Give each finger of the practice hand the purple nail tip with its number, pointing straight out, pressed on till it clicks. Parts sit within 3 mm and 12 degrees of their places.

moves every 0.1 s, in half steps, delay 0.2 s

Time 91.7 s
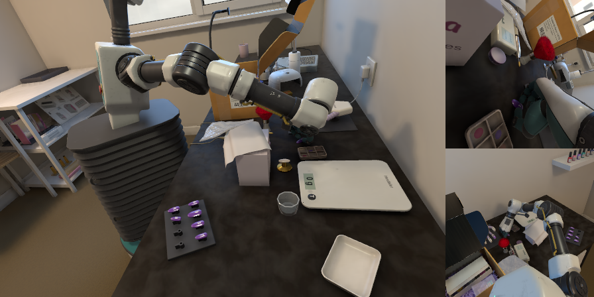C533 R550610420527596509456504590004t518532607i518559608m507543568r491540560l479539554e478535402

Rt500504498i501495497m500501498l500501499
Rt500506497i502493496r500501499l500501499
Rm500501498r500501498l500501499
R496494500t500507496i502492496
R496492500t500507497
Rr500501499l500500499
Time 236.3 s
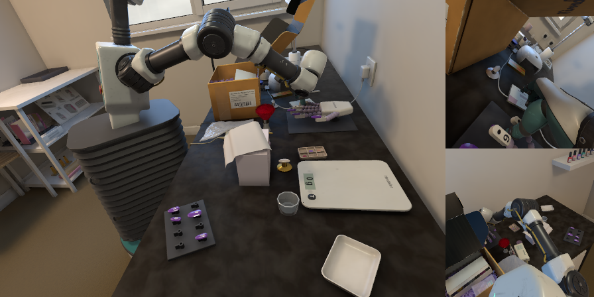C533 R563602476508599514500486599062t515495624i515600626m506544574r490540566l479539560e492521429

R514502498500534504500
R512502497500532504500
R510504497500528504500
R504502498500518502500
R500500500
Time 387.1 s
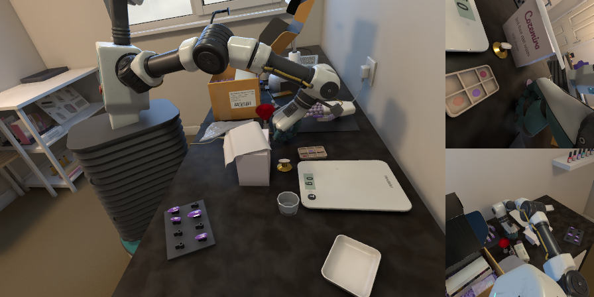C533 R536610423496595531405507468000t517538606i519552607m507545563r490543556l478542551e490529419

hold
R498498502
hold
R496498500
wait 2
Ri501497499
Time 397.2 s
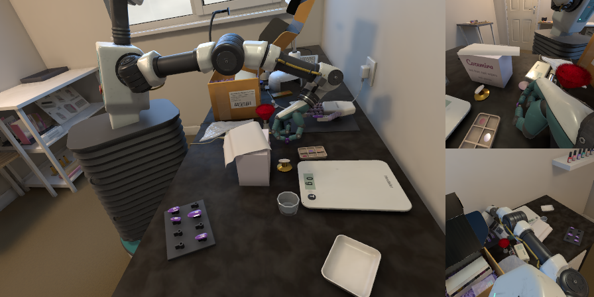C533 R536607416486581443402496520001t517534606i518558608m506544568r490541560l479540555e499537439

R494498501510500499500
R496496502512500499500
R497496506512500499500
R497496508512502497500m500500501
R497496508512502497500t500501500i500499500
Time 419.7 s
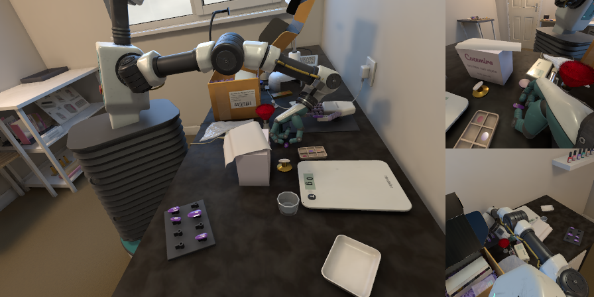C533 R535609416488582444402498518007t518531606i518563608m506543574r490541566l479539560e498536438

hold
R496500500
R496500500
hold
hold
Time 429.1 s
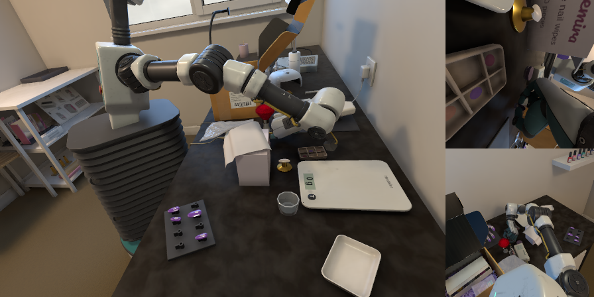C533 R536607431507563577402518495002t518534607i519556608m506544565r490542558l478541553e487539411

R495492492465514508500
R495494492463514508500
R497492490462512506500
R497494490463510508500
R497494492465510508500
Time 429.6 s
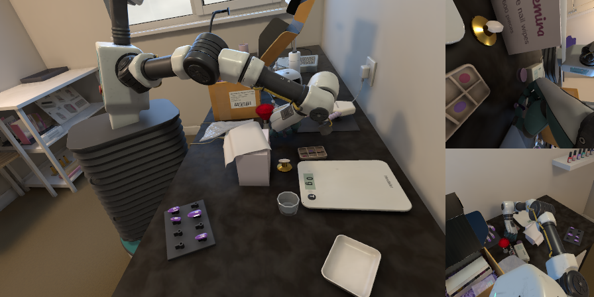C533 R536607428510585552401511502002t518534607i519556608m506544565r490543558l478541553e485532410

R495496494465510508500
R495496494465510508500
R497496492465508508500
R499498492465508508500
R497498492465508508500
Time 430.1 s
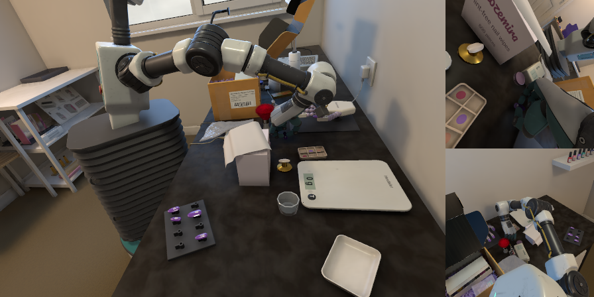C533 R536608425507597523400506508002t518534607i519556608m506544565r490543558l478541553e486528414

R497500492465506510500
R497500492467506510500
R497500494467506508500
R497498494467506508500
R497500492467504508500
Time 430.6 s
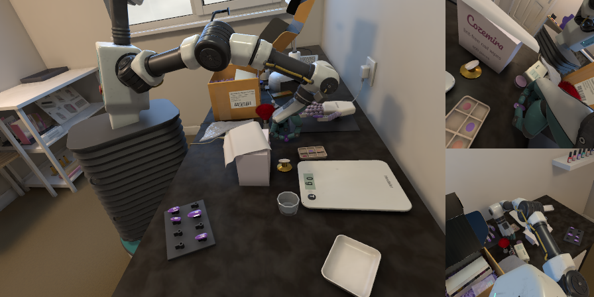C533 R536609421500599490401501513002t518534607i519556608m506544565r490543558l478541553e492528423

R497502492469504507500
R497502492467504508500
R497502494469504507500
R497502494473502507500
R496504496477502507500
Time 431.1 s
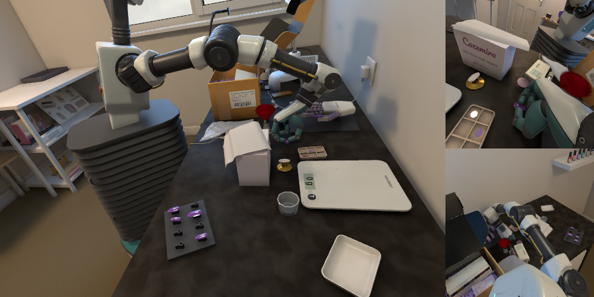C533 R536610418492592462401498517002t518534607i519556608m506544565r490543558l478541553e496532432

R496502496482500504500
R496502498486500504500
hold
R496498500498500500500
hold
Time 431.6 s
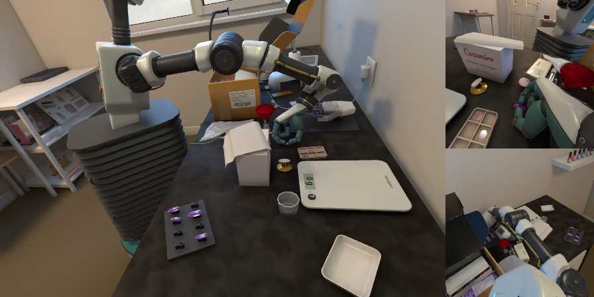C533 R536611416488586450402497518002t518534607i519556608m506544565r490543558l478541553e498536437

hold
hold
Rt500502499i500498499
Rt501500500i500499500
Rt500498500i500502500
Rt500497500i500503500
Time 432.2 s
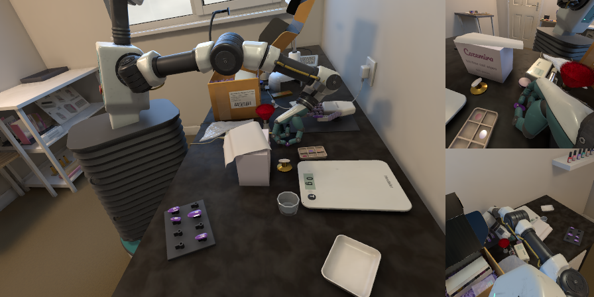C533 R536611416489586450402497518002t518534607i519556608m506544565r490543558l478541553e498537437

Rt500498500i500504500m500500501r500500501l500500501
Rt500501500m500499505r500498504l500499503
R496494500m500499507r500499504l500499504
R496492498502500500500i499501500m500500506r500501504l500500503
R496490496504500500500m500500505r500501503l500500502
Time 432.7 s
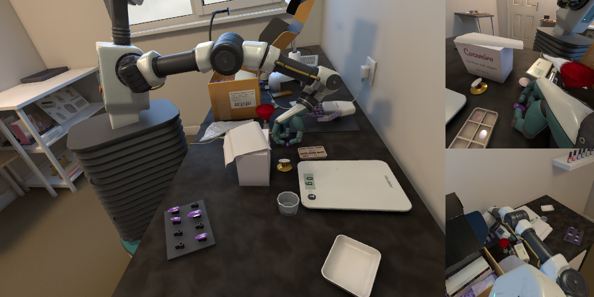C533 R536611416489586450402497518005t518532607i519560608m506544568r490541560l478540555e498537437

R495492494r500500502l501500502
R495494494
Rr500499501
Rr500499501l500499501
hold
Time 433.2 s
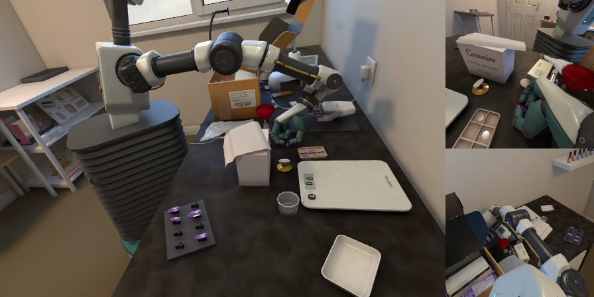C533 R536610415489587451402497518004t518533607i518561608m507543574r490542564l479540558e498536436

Rr500499501
Rr500499501l501500501
hold
Rr500500501
hold
Rt500505500i501494500
R496496500
hold
Ri501494499
hold
Rt499501500
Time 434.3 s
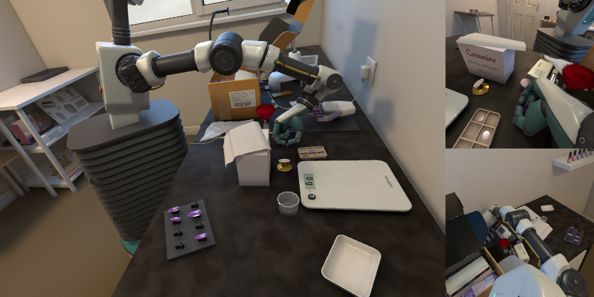C533 R536610415489587451402497518000t518537607i519556608m507543574r490540566l479539560e498536436

Rt500499499i499500500
Rt500502498i500498499m500500499r500500499l500500499
Rt501504497i501496497m500500497r500500497l500500497
Rt500505498i501495497
R496494500504500498500m500500497r500500497
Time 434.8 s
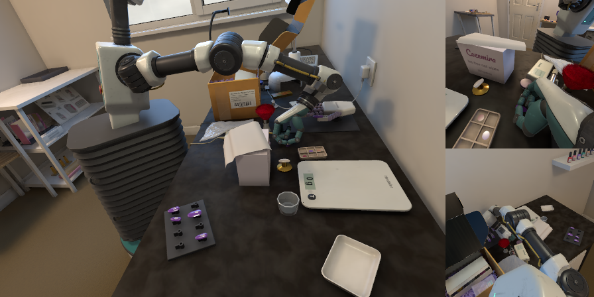C533 R536610415489587451402497518000t518538606i519552608m507543573r490540566l479539559e498536436

R496490502508500497500m500500497r500500497l501501498
R496486502516502496500m500500497l501501498
R498488504522502496500m500500497r500500497l501501498
R496490504527504493500m500500497r500500497l500500498
R497492506533506490500
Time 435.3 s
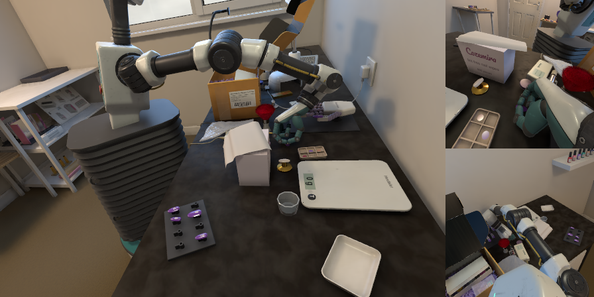C533 R536609416490590458402498518000t517538606i519552608m507543568r490540561l479540555e497534433

R497492506535506490500m500500497r500501497l500500498
R497494506529506493500
R497494506523506493500
R496494504521504494500m500501498r499501499l500501498
R496494504521504494500
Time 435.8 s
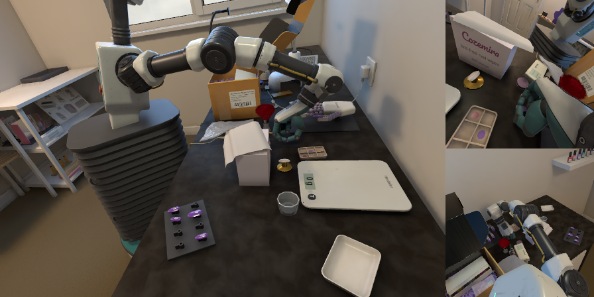C533 R537609418494598481402499522000t517538606i519552608m507544565r490541558l479540553e494531426

R496494504519504494500
R496496504519504494500t501505497r500502499
R494496505519504492500
R494496505523504491500
R496494504529504489500
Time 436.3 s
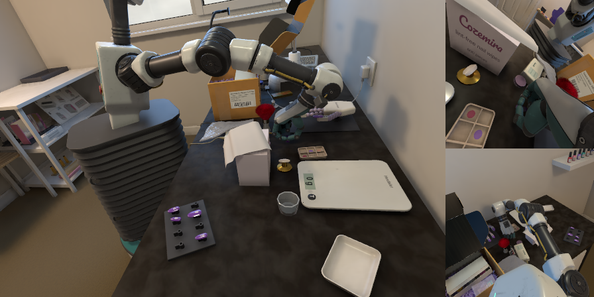C533 R537608420499600499403499525000t517538606i519552608m507545563r490542556l478541551e491531420

R496496504535506488500
R496496504535506488500
R496498504535504488500
R497496506535504486500
R497498506535504486500
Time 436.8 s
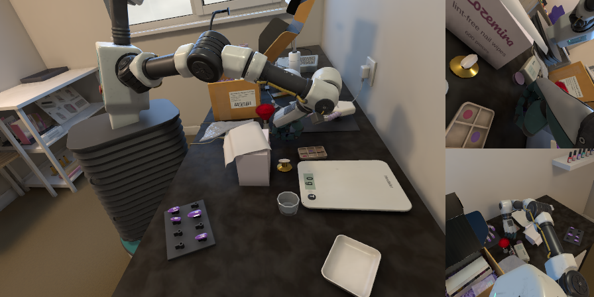C533 R537608421508596525404501529000t518538606i519552608m507545563r490543556l478541551e486532412

R497498506535506486500
R494500505535504486500
R494500505534504484500
R494500505534504484500
R495500507534504484500
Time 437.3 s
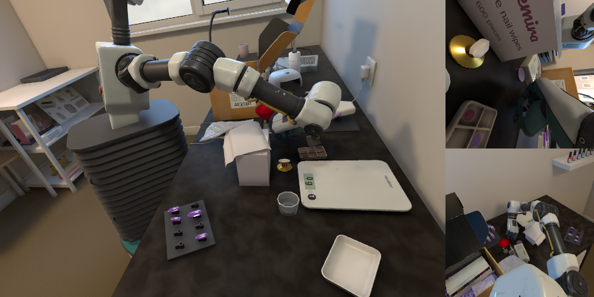C533 R538608424520583552406502533000t518538606i519552608m507545563r490543556l478541551e482536405

R495500507527502489500
hold
R496496502504500498500
hold
hold
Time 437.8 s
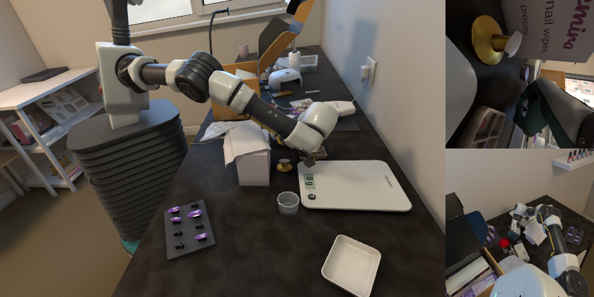C533 R538609425529566570407503536000t518538606i519552608m507545563r490543556l478541551e479540402

hold
R496496500
R496498500
hold
R494496499
R494496499
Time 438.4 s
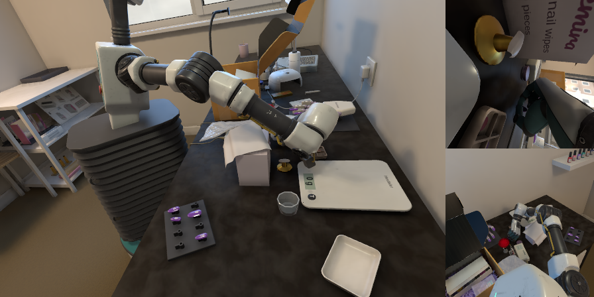C533 R538609425530565570407503536000t518538606i519552608m507545563r490543556l478541551e479540402

R494498499498500500500
R494498499
Rm500501500
R494496499498500502500
hold
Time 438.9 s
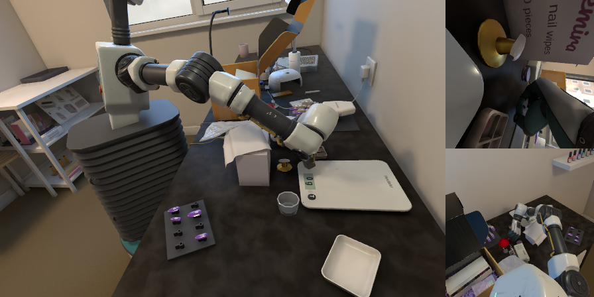C533 R538610424529566569407504536000t518539605i519550607m507544563r490543556l478541551e479541402

R496496500t500502499i500498499m500500501l500500501
Ri500498500m500499502r500499501
Rt500501500i500499500m500499503r500499503l501499502
Rm500499503l501499503
Ri500498499m500500503r500499503
